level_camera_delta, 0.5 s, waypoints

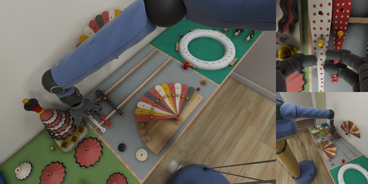R -315 772 303, -1 100 1, 71 -1 70, 13, tips 0 -21 159, 15 16 160, -15 14 160. Base. Camera 1590, -6 86 51, 100 8 0

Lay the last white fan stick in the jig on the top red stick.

R596439491499465499487t500503498i500497499m500498499 B500500500
